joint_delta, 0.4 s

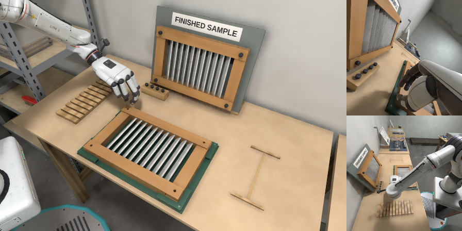R joints -36 37 98 -78 84 107, 614 161 81, 9 -23 -97, 41 -88 25, 22, tips 22 44 176, 34 87 178, 9 88 178, -14 57 94, -30 56 85. Torso joints 533. Base. Camera 335 -557 736, 40 57 -71, 82 -58 0

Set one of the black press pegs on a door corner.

R533601269584538313490t500508498i499495499m500494499r500500498l501500498 B500500500
